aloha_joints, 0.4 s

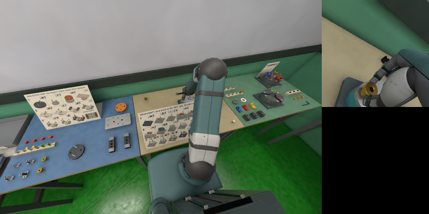R joints 19 41 108 -6 0, 612 -173 99, 0 0 -100, 94 -33 0, 12, tips 12 27 125, 17 65 125, 7 45 69. Torso joints 694. Base. Camera 13 157 818, 59 -12 -80, -20 -98 0
[0.329, 0.710, 1.889, -0.104, 0.006, 0.13, 0.012, 0.027, 0.125, 0.017, 0.065, 0.125, 0.007, 0.045, 0.069, 0.694, 0.000, 0.000, 0.000]

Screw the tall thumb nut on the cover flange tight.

[0.328, 0.709, 1.889, -0.103, 0.007, 0.20, 0.014, 0.023, 0.124, 0.016, 0.070, 0.125, 0.007, 0.045, 0.069, 0.694, 0.000, 0.000, 0.001]
